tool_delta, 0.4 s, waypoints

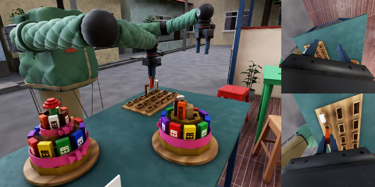R 59 270 1035, 0 100 0, 76 0 -65, 13. L 353 125 1026, 0 100 0, 38 0 -93, 62. Base. Camera 391, -1 34 94, 100 4 0

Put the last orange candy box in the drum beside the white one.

R469543449500500527495 L500500500500500500500 B500500500
